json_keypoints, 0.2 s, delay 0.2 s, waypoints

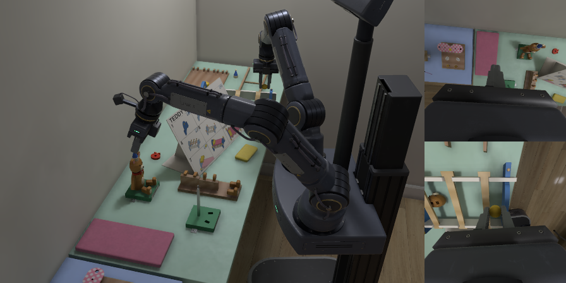R 145 -685 134, 0 0 -100, -100 7 0, 25. L 616 101 353, 33 -9 -94, -26 -96 0, 0. Base. Camera 412 1288 1191, -1 -82 -57, -100 2 0
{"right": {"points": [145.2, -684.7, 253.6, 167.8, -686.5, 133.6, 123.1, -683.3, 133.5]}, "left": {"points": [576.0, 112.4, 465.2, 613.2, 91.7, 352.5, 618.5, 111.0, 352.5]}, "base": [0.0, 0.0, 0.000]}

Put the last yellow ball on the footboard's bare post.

{"right": {"points": [104.7, -756.2, 242.9, 114.7, -757.6, 122.9, 94.8, -755.0, 122.9]}, "left": {"points": [576.3, 112.5, 465.1, 613.4, 91.8, 352.4, 618.7, 111.1, 352.4]}, "base": [-0.1, 0.6, 0.000]}
